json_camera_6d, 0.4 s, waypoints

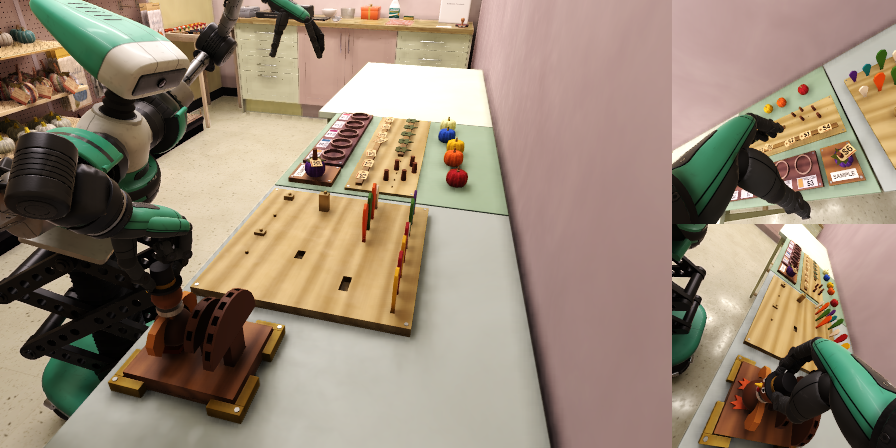R -242 69 581, -1 85 53, 42 -47 77, 22, tips 14 29 123, 24 65 125, 6 67 125, -9 40 60, -21 40 54. L -101 -436 1084, -2 86 52, -100 -1 -2, 96, tips 15 12 123, 21 -106 124, 4 -106 125, -13 -107 122, -28 -104 102. Base. Camera 502, 2 -86 -52
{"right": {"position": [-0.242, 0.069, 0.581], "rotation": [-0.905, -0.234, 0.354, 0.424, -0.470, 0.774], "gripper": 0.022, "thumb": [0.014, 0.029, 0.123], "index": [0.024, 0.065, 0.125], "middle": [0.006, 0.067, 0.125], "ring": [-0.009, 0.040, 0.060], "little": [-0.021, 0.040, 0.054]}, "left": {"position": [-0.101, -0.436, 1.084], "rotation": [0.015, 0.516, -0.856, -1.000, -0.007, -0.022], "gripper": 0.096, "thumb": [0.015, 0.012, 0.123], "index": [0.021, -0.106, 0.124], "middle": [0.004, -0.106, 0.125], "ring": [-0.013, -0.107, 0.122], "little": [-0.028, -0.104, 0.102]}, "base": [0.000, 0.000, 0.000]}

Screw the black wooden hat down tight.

{"right": {"position": [-0.242, 0.076, 0.584], "rotation": [-0.710, -0.384, 0.590, 0.704, -0.360, 0.613], "gripper": 0.006, "thumb": [0.018, 0.045, 0.118], "index": [0.022, 0.058, 0.123], "middle": [0.006, 0.057, 0.122], "ring": [-0.010, 0.040, 0.057], "little": [-0.021, 0.042, 0.051]}, "left": {"position": [-0.100, -0.435, 1.082], "rotation": [0.015, 0.517, -0.856, -1.000, -0.007, -0.022], "gripper": 0.096, "thumb": [0.015, 0.012, 0.123], "index": [0.021, -0.106, 0.124], "middle": [0.004, -0.106, 0.125], "ring": [-0.013, -0.107, 0.122], "little": [-0.028, -0.104, 0.102]}, "base": [0.000, 0.000, 0.000]}
